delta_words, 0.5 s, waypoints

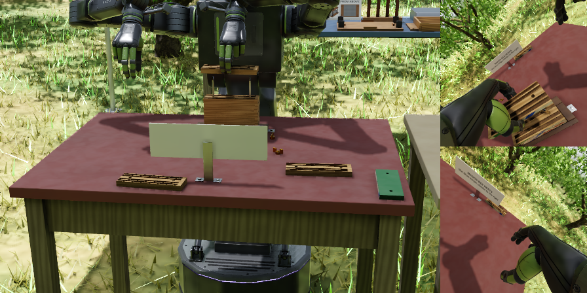R -261 397 1862, 0 100 0, -16 0 -99, 69, tips 15 5 124, 24 88 126, 6 89 126, -10 41 66, -22 39 59. L 15 406 1928, -1 100 2, 16 -2 99, 50, tips 15 -14 124, 23 -79 125, 6 -79 125, -10 -42 56, -22 -42 51. Base. Camera 616, -1 32 95, 100 2 0

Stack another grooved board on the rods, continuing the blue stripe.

R right 0 close 1t500499500i500500500m500500500r500500499l500500499 L right 5 down 19 away 23 tipaway 0 close 15t501477496i499513498m500513497r500500500l501500500 B500500500
